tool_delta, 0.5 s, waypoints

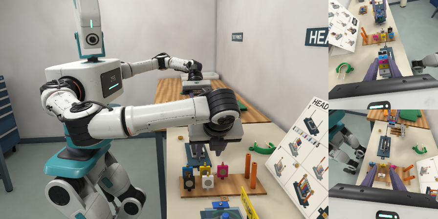R 114 339 623, 1 76 65, 100 0 -1, 48. L 134 329 934, -1 71 -71, -100 0 1, 35. Base. Camera 489, -2 30 95, 100 6 0

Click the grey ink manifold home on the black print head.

R500500500500500500500 L507520579500500500467 B500500500
